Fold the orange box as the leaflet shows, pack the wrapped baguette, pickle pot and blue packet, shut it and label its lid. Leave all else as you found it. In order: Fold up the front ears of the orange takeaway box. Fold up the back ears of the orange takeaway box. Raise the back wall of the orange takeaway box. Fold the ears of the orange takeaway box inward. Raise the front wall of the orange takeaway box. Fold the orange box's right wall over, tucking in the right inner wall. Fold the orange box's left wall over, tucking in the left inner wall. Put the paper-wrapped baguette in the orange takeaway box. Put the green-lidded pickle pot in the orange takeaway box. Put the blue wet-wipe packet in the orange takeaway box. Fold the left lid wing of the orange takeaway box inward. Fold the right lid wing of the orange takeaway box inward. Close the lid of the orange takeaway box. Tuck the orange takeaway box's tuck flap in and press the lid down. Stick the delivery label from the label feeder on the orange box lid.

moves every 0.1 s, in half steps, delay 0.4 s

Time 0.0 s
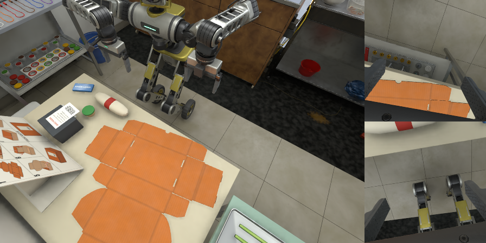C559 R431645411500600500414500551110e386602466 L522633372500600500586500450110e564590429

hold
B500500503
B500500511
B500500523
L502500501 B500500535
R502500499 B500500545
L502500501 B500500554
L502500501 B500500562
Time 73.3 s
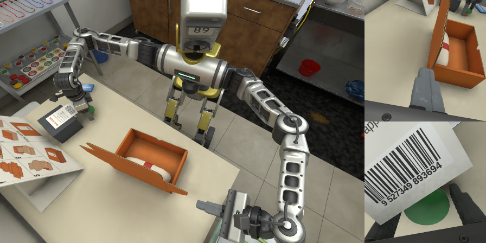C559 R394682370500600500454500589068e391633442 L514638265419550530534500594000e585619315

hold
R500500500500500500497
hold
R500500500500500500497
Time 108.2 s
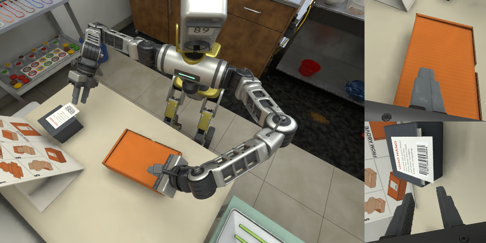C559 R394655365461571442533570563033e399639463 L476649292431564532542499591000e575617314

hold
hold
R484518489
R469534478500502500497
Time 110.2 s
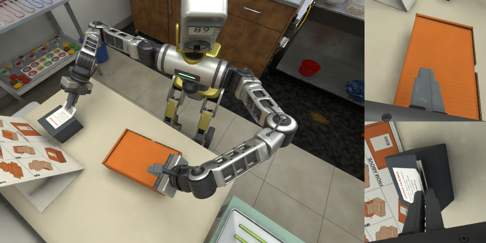C559 R382661363454569444544573553002e399638464 L476649292431564532542499591000e575617314

R497436482
R496442484
R499464489
hold
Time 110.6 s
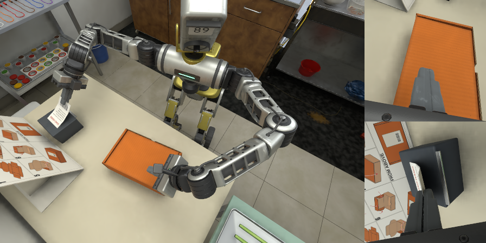C559 R382651362455571446546571554000e396638458 L476649292431564532542499591000e575617314

hold
hold
hold
R539500476500496500500
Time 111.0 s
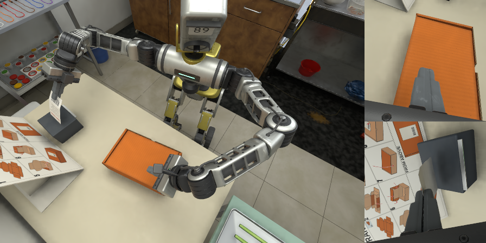C559 R381639359455571446545571554000e393636450 L476649292431564532542500591000e575617314

R581498453500492500500
R601498441500490500500e485480418 L501500498
R599498442500490500500e491472414
R598496444500490500500
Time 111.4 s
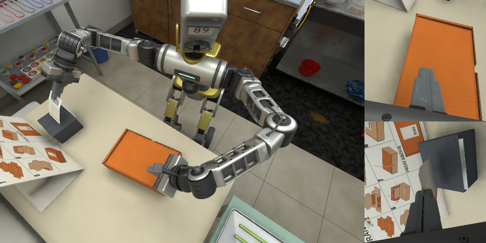C559 R381639359455571446545571554000e393636450 L476649292431564532542499591000e575617314

R598498444500490500500
R599498442500490500500
R599498442500490500500
R599498442500490500500
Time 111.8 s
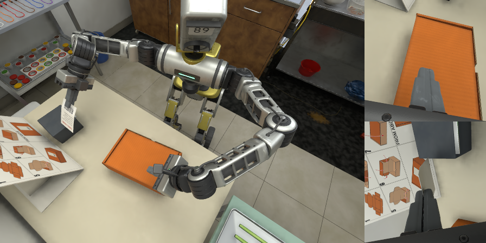C559 R400639348458571443542571557000e390632435 L476649292431564532542499591000e575617314

R598498444500490500500
R599498442500490500500
R599498442500490500500e553460414
R598498444498490499500e557452427
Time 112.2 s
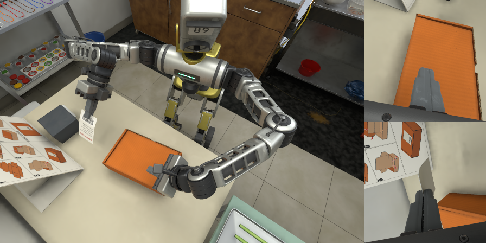C559 R421638335462571440537571560000e392627413 L476649292431564532542500591000e575617314

R596498445498490499500e561464431
R586506451501492498500
R571516459501494498500
R544532480498496499500
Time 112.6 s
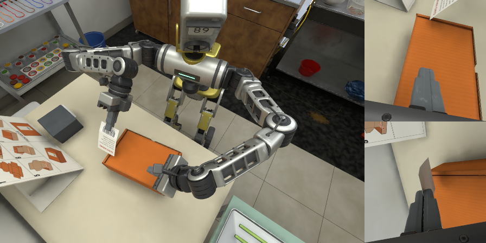C559 R442638323466571438533570563000e401620392 L476649292431564532542499591000e575617314

R520544498 L496502501
R509548513 L472508508
R508546521 L448516514
R508542523 L437522516
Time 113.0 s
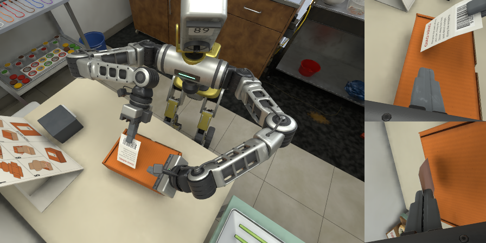C559 R460639313470571436530570565000e413615378 L476649292431564532542499591000e575617314

R507540519 L438522517
R506534514 L449522516
R505528510 L458522515
R504520507 L464522514
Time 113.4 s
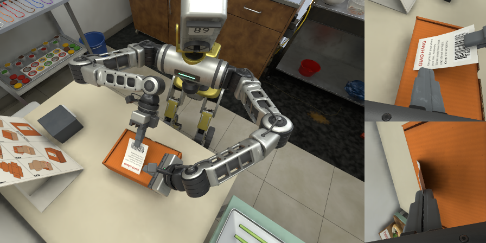C559 R464649314471570435529571564000e413619376 L471651294431564532542499591000e571617313

R503516505 L467518513
R501510504 L481512509
hold
hold
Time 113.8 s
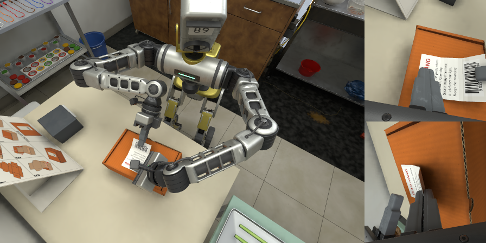C559 R465656317471570435529571564000e413623375 L459655297431565532542499591000e561619312

R500500500 L501500498
hold
L500502500
L500510500e501494502
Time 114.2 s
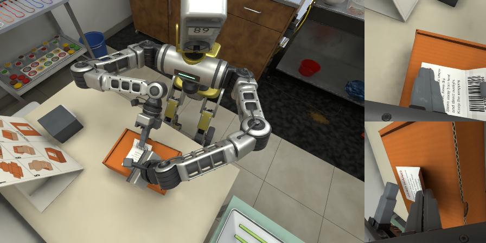C559 R465658318471570435529571564000e413624375 L455658299431564532542499591000e558621312

L500518500e502500501
L499520502
R500500500502500501516 L500522500
L500516500
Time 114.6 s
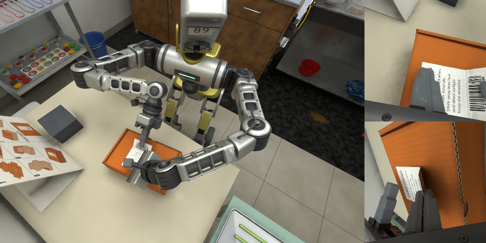C559 R465658318471570435529571564000e413624375 L455658299431564532542499591000e558621312

hold
hold
R502498501
R504486514 L502516501
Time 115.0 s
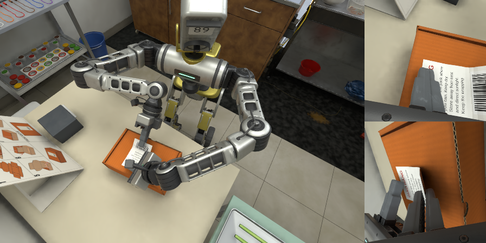C559 R465658318471571436529571565016e413624375 L455661299430564532542500591000e558621312

R500474527e495466517
R462482535e467468548
R426502532e438496573
R420516524e438516573
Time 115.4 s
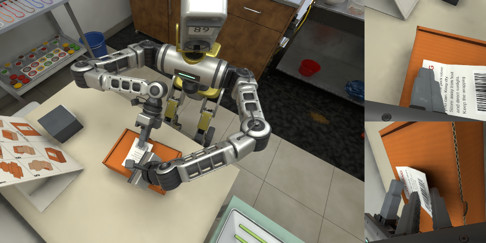C559 R466658319470571436529571565016e413624375 L455661299430563532542500591000e558622312

R437520516
R462522509500500500500
R480524504
R489524501
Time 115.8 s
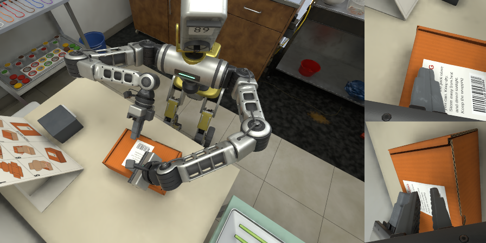C559 R456656326471571436529571564016e406620384 L455661299430563532541500591000e558622312

R491522502 L501516502
R493516502 L508516515
L513516527
L517516534
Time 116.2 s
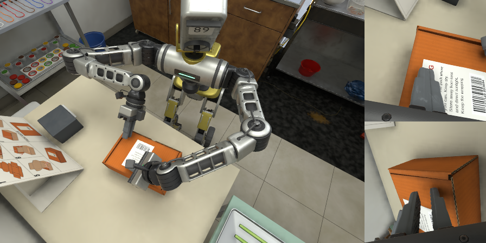C559 R449660328471571435529571564016e399624393 L455661299429563532541500591000e558622312

L516516536
L516514538
R492514500 L518514539
L518516539
